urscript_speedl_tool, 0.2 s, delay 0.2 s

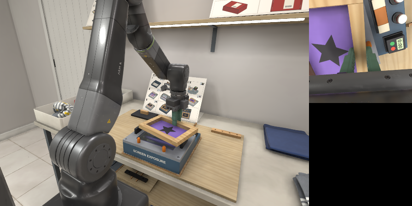R 103 341 681, 0 100 0, 69 0 72, 21. Base. Camera 1286, 0 34 94, 100 0 0

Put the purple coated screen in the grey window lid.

speedl(in_tool([0.052, -0.005, 0.028, -0.01, 0.01, -0.28]), a=5)
rq_move(229)
set_base([0.000, 0.000, 0.00])
